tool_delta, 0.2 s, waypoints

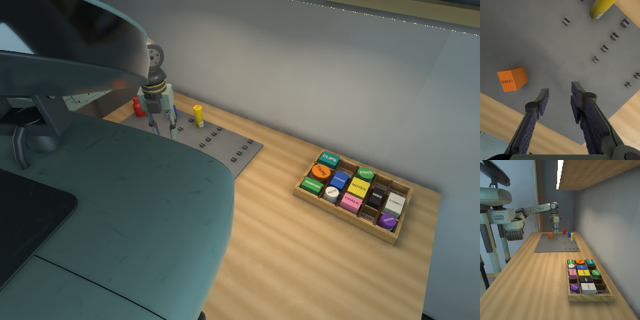R -226 554 662, 1 100 0, 100 -1 4, 39. Base. Camera 677, 0 71 70, 100 0 0

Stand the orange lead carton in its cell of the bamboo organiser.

R506446497501500492500
